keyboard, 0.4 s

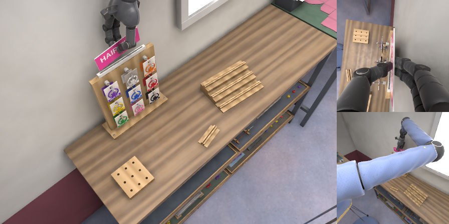R -196 661 700, -32 94 -9, -66 -15 73, 0, tips 0 -11 176, 15 8 178, -15 9 178. Base. Camera 1069, -4 83 55, 100 5 0

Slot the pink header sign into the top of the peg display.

> a1 f6 w3 k1 e2 l1
